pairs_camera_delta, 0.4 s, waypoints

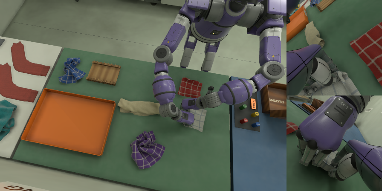R 256 149 965, 15 41 90, 97 11 -21, 1, tips 15 36 125, 21 53 126, 4 52 125, -13 49 122. L 273 74 997, 15 40 90, 97 11 -21, 1, tips 14 -35 124, 21 -50 126, 4 -53 125, -13 -50 122. Base. Camera 971, 2 -38 -93

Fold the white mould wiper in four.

R: position x=-5 y=-1 z=-1 grip=+24 thumb thumb_x=+0 thumb_y=-9 thumb_z=+0 index index_x=+0 index_y=+13 index_z=-1 middle middle_x=+0 middle_y=+14 middle_z=+0 ring ring_x=+1 ring_y=+17 ring_z=+0 | L: position x=-5 y=-2 z=-1 rotation rx=+0.0 ry=+0.0 rz=+0.0 grip=+24 thumb thumb_x=+1 thumb_y=+8 thumb_z=+0 index index_x=+0 index_y=-16 index_z=+0 middle middle_x=+0 middle_y=-14 middle_z=+0 ring ring_x=+0 ring_y=-17 ring_z=+0 | base forward=+0 left=+0 turn_left=+0.0
